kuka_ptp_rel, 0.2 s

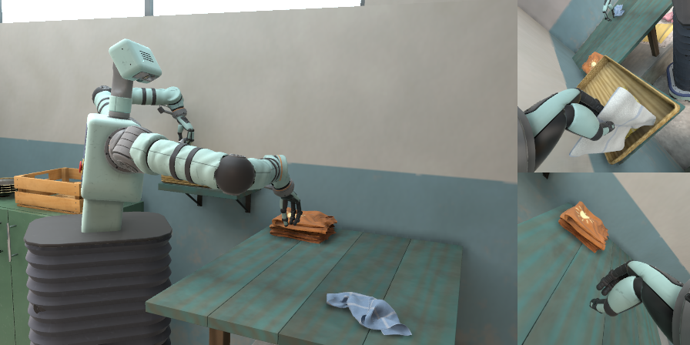R joints 64 69 -60 111 80 -63 50, 520 -194 938, 0 0 -100, 88 48 0, 17, tips 13 25 105, 18 54 105, 3 54 105. L joints 79 126 -75 101 158 -87 -28, 332 516 1104, -15 14 -98, -71 68 20, 0, tips 13 -33 103, 18 -46 104, 4 -46 104. Torso joints 249. Base. Camera -61 -1502 1324, 34 93 -16, 94 -34 3

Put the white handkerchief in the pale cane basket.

R: GRIP(17.1)
L: PTP_REL {A1 -0.49, A2 0.57, A3 -1.19, A4 2.42, A5 -1.81, A6 3.14, A7 -0.87}
L: GRIP(0.3)
